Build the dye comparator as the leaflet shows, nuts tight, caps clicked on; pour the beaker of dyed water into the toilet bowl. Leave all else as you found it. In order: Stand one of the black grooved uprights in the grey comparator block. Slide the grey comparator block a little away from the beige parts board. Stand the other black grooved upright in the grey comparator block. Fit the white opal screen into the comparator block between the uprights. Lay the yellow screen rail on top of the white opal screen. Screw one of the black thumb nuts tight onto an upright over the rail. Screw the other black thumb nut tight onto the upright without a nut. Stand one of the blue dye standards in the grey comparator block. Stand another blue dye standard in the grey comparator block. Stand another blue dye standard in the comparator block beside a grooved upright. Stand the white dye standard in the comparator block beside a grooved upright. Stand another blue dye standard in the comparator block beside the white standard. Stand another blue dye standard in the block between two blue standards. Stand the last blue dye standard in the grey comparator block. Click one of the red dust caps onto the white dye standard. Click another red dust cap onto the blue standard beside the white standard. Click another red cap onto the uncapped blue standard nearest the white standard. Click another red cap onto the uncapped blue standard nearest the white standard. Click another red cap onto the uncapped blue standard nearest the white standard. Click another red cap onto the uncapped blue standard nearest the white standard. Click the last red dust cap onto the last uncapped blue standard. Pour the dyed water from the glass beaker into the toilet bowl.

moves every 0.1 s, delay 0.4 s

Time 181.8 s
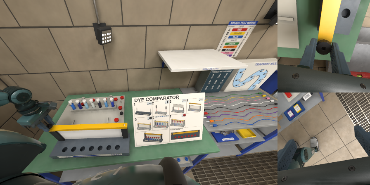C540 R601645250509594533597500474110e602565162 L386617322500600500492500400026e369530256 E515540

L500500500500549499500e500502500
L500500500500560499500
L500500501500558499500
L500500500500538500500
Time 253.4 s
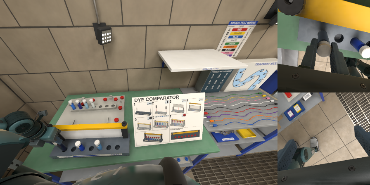C540 R601645250509594533597500474110e602565162 L398629308499599514600500505023e369536243 E515540

L500512500e500506507
L500508500
hold
hold
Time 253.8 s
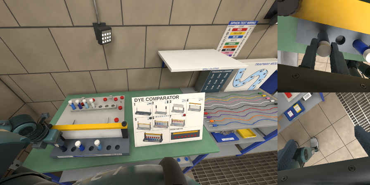C540 R601645250509594533597500474110e602565162 L398633308499599514600500505023e369536246 E515540

hold
L500501500500500500512
hold
hold
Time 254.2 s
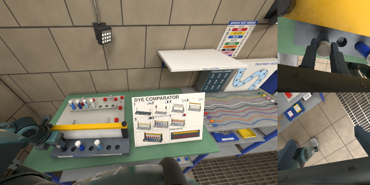C540 R601645250509594533597500474110e602565162 L398637308499599514600500505023e368538248 E515540

hold
L500492499
L500478500
L500464502
L502455506499501500500
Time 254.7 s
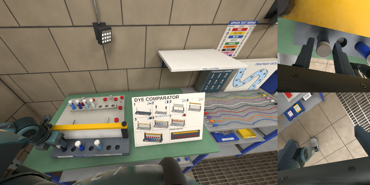C540 R601645250509594533597500474110e602565162 L398637308499599514600500505035e368538248 E515540

L504454515499502500500e501502493
L507459526498504500500
L511471537498505500500
L513486545497506500500
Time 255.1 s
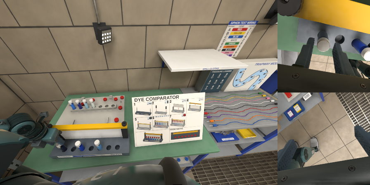C540 R601645250509594533597500474110e602565162 L398629308499599514600500505035e369536243 E515540

L514499550497507500500
L514507550498507500500
L513512549498507501500
L511513549498507501500
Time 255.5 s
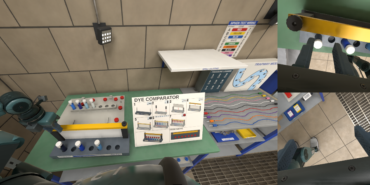C540 R601645250509594533597500474110e602565162 L400612317500599512600500500035e369537247 E515540

L510514550498507501500
L507514549498506501500
L505514549498506501500e525507546
L503514550499507501500
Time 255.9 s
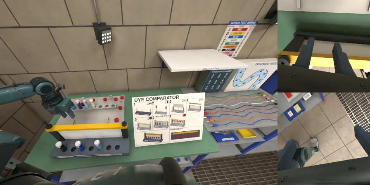C540 R601645250509594533597500474110e602565162 L406614338501600508600500490035e371541270 E515540

L502514551499507501500
L501516550498507501500
L500515548498506501500
L499513544499506501500
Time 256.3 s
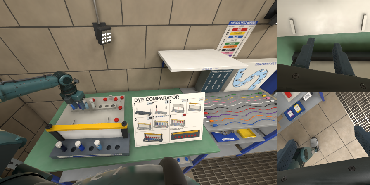C540 R601645250509594533597500474110e602565162 L410620358501600503598500481035e380545290 E515540

L498510533500504501500
L498505516500502501500
hold
L498500500
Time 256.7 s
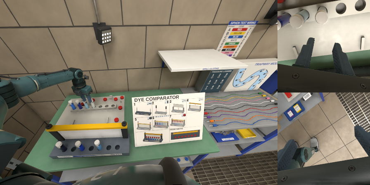C540 R601645250509594533597500474110e602565162 L410626379501600500596499471035e396550308 E515540

hold
hold
L500510500501500500500
L499519500
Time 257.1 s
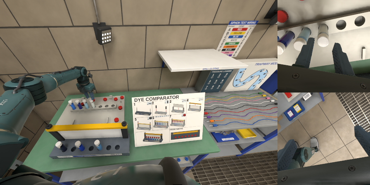C540 R601645250509594533597500474110e602565162 L410629387500600499595499468035e407554315 E515540

L499522500
L500518501
L501511501
hold
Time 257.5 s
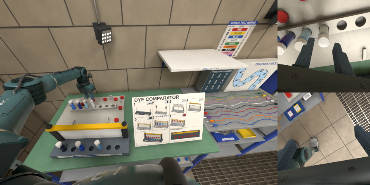C540 R601645250509594533597500474110e602565162 L410630387500600500595500468035e407555315 E515540

hold
L500500500501500500464
hold
hold
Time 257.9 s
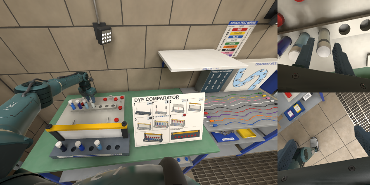C540 R601645250509594533597500474110e602565162 L410638387500600500595500468035e411559316 E515540

hold
hold
hold
L500483500
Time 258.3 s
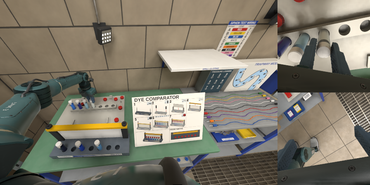C540 R601645250509594533597500474110e602565162 L410638387500600501595500468027e410559316 E515540

L500466499e484479496
L500451498e480471494
L502446495
L504445491499500500500
L507446487
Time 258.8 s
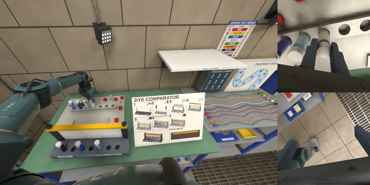C540 R601645250509594533597500474110e602565162 L410636387500600501595500468023e409558315 E515540

L510449480
L514453473
L517461465
L520468460499501500500
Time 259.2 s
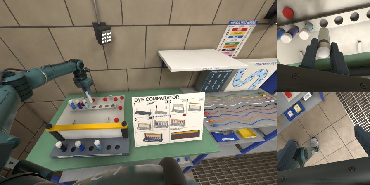C540 R601645250509594533597500474110e602565162 L411615385500600501595500468023e400546312 E515540

L523477455
L525485452499501499500e481495476
L526494449
L527499449499501499500
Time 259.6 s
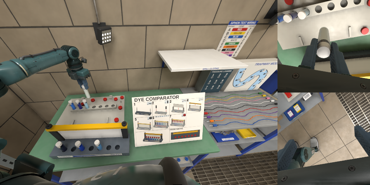C540 R601645250509594533597500474110e602565162 L416595375500600501595501468023e391540304 E515540

L528502449
L529503450
L530504450499501499500
L531505452
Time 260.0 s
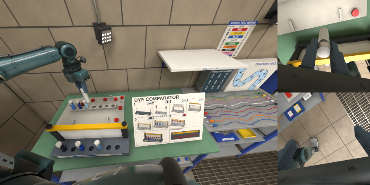C540 R601645250509594533597500474110e602565162 L426588355500600501594501466023e383538294 E515540

L534507454499501500500
L538508458499501500500
L544511466e518498527
L547515475499501499500e527497536
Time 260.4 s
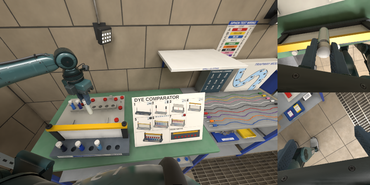C540 R601645250509594533597500474110e602565162 L438589335500600501594501465023e379539288 E515540

L543527485
L536539492
L525549496500501499500
L516552498500502499500
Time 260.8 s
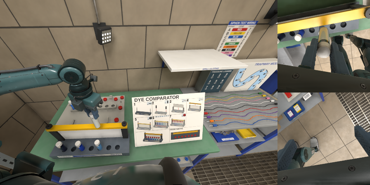C540 R601645250509594533597500474110e602565162 L453592318499600501593501464023e382539294 E515540

L508552499
L504546499e510516506
L501528499e506509503
L500510500
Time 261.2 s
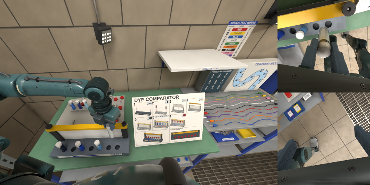C540 R601645250509594533597500474110e602565162 L468607313500600500593500463023e394543307 E515540

hold
hold
L501504497
L502509493
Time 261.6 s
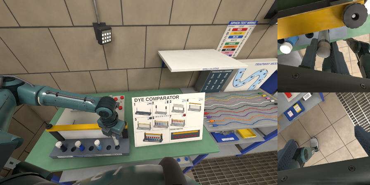C540 R601645250509594533597500474110e602565162 L470624313500600500593500462023e398550310 E515540

L501511492
L501510495
L500510498
L500510499
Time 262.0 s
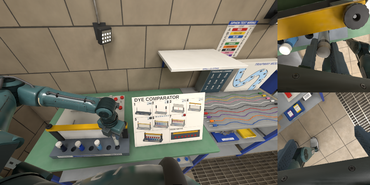C540 R601645250509594533597500474110e602565162 L470625313500600500593500462023e398550310 E515540

L500511500
L500513500
L500514500
L500512500
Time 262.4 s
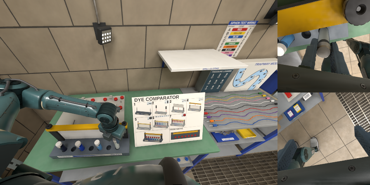C540 R601645250509594533597500474110e602565162 L471630310500600500593500462023e399553310 E515540

L501508500
hold
hold
L500500500500500500512
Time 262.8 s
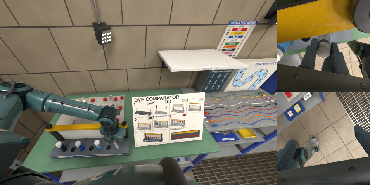C540 R601645250509594533597500474110e602565162 L471635310500600500593500462023e400555310 E515540

hold
hold
hold
L500498500
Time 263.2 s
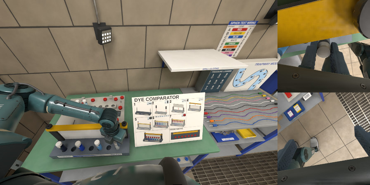C540 R601645250509594533597500474110e602565162 L471637310500600500593500462023e400556310 E515540

L500484500
L499468502
L496455506500499500500
L491451511500498500500e487473493
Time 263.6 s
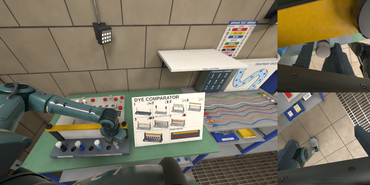C540 R601645250509594533597500474110e602565162 L471637310500600500593500462035e400556310 E515540

L484455520500497500500
L477463529499495500500
L471475536499494500500
L467484541500493501500
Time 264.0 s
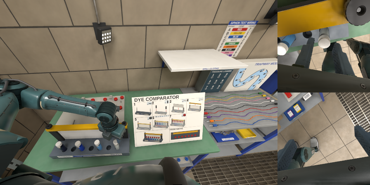C540 R601645250509594533597500474110e602565162 L470626311500600500593500463035e398551309 E515540

L465489543500493501500
L465491543500493500500
L465494543500493500500
L464496543500493501500
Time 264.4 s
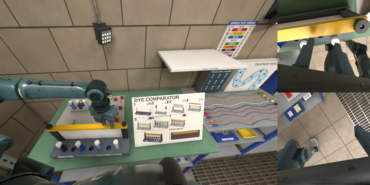C540 R601645250509594533597500474110e602565162 L461610322501600500595499468035e390543303 E515540

L463499542500493501500
L462501541501493500500
L462505540501493500500e502498504
L461508539501493501500
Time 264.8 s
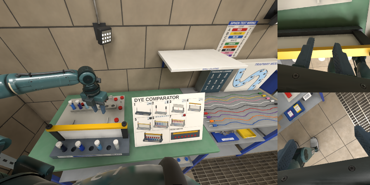C540 R601645250509594533597500474110e602565162 L447606340501600499598499478035e385542298 E515540

L461512539501493501500
L461516537500493501500
L460520535500493500500
L461522533501493500500
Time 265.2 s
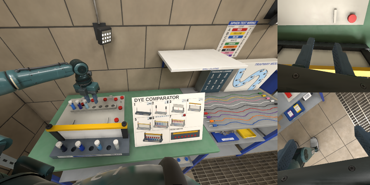C540 R601645250509594533597500474110e602565162 L431606357501600499599499488035e386542298 E515540

L462524531501493501500
L465525530501494501500
L474530524501494501500
L484533515501494501500
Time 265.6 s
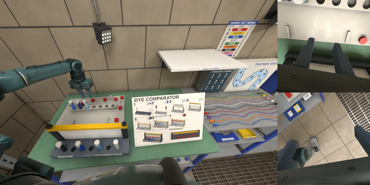C540 R601645250509594533597500474110e602565162 L414612372501600499600499498035e390544303 E515540

L493524507
L498511502
hold
hold
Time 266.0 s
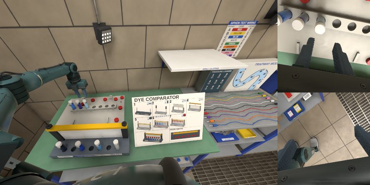C540 R601645250509594533597500474110e602565162 L401621383501600499600499507035e400550311 E515540

L500510501
L499520502
L500523501
L500519500
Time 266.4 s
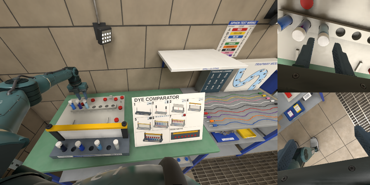C540 R601645250509594533597500474110e602565162 L398629385500600500599500511035e404554314 E515540

L500511500
hold
hold
L500500500500500500464
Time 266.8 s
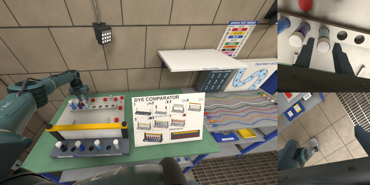C540 R601645250509594533597500474110e602565162 L398635386500600500599500511035e408558315 E515540

hold
hold
hold
hold
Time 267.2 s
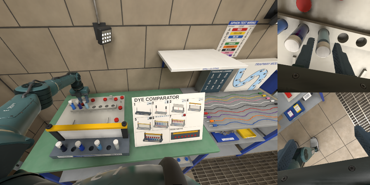C540 R601645250509594533597500474110e602565162 L398638386500600500599500511035e410560316 E515540

hold
L500483500
L500465500e480475494
L500451499
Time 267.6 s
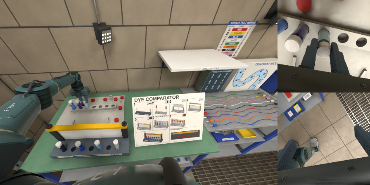C540 R601645250509594533597500474110e602565162 L397638386500600500599500511024e410560316 E515540

L503446496
L505444494
L508444491
L512446487
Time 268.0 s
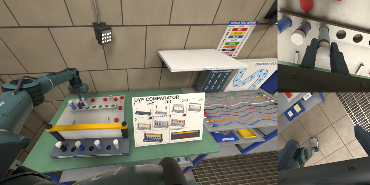C540 R601645250509594533597500474110e602565162 L398629386500600500599500511023e406555314 E515540

L517449482e483479485
L523456475e482482483
L530464469
L535477464499501500500
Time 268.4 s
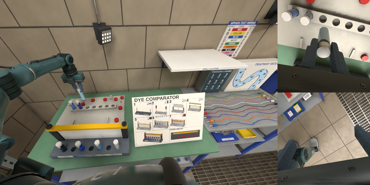C540 R601645250509594533597500474110e602565162 L400606383500600500599500511023e397544309 E515540

L538487461
L540497459499501499500
L541503458
L540507458500501499500
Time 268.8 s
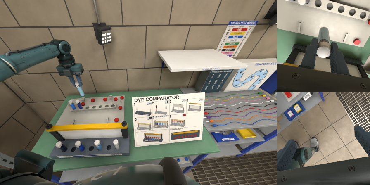C540 R601645250509594533597500474110e602565162 L411589372499600501599500511023e389537302 E515540

L540508457
L539508456499501499500e498498496
L538507456
L538505455
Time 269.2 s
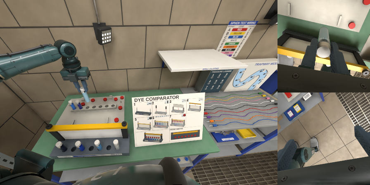C540 R601645250509594533597500474110e602565162 L425587358499600501600500509023e383537295 E515540

L536504454499501499500
L533506453
L528511454499501500500
L521527462499501500500
